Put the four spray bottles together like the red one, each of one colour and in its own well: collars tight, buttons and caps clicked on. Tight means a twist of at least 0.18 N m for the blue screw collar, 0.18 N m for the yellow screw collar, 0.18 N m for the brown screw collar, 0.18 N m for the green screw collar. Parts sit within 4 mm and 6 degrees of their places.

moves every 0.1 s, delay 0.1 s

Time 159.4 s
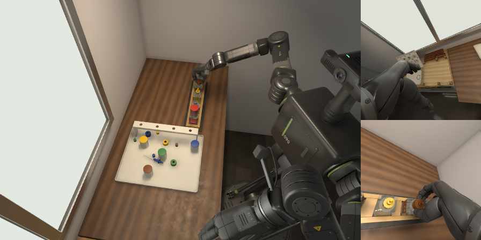C553 R521758526500600500417500555025t515525624i524565625m506566625r490540565l479539559e615679508 L521650285500600500596500529096t515512623i521394624m504394625r487393622l472396602e587656256

R500499499499509500500t501515496r500500497l501500497
R500499499499527500500t501516496i499492498m500492497r500500497
R499499498500542500500r500500497l501501498
R499499499501550500500t502515496r500500497l500500498e469512503
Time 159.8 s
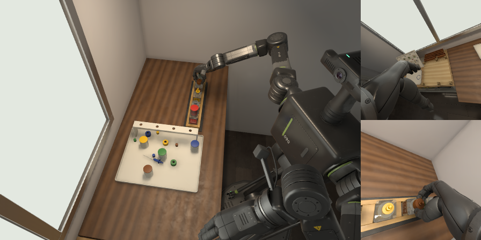C553 R522758526500600499439500579024t514526624i524565625m506566625r490540561l479540555e611682509 L521650285500600500596500529096t515512623i521394624m504394625r487393622l472396602e587656256

R499499499501553499500
R499499499500555499500r500501497l500500498
R500499499500554499500
R500499499500554499500
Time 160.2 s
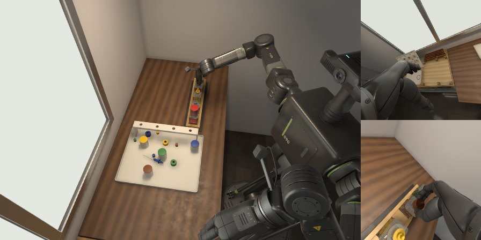C553 R521758526499600499510501599024t514526624i524565625m506566625r491541558l479540553e594684509 L520650285500600500596500529096t515512623i521394624m504394625r487393622l472396602e587656256

R500499499500554499500t503516496r499501498l500501498
R500499499500554499500
R501499499500553499500t502510498i499495499m500495499r500501500l500500499
R501499498500553499500t500502500i500499500m500499500r501500501l500499501
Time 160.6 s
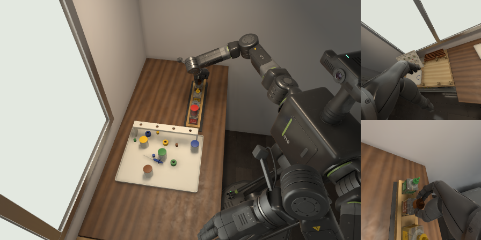C553 R521758526499600500576501564024t515526624i524565625m506566625r490542556l478541551e575682506 L520650285500600500596500529096t515512623i521394624m504394625r487393622l472396602e587656256

R500499498500548499500t500499500i500501500m500501500
R500499499500528500500t500499500i500501500m500501500
R501499499500504500500t500498500i500502500m500502500
R501498499500474500500t500498500i500503500m500502500
